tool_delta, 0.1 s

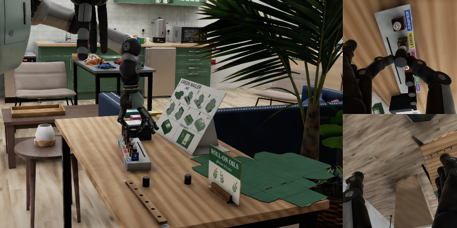R -163 67 854, 0 100 0, -5 0 100, 126, tips 0 -75 145, 23 74 147, 0 74 147, -23 74 147. L -130 426 1569, 8 100 0, -99 8 7, 17, tips 0 20 144, 23 -77 145, 0 -15 146, -23 -86 142. Base. Camera 566, 1 22 97, 100 -3 0

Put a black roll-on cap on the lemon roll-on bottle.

R499500500t500500500i500500500m500500500r500500500 L498502508500500497485t500485494i500500500m500524489r500500500 B500500500
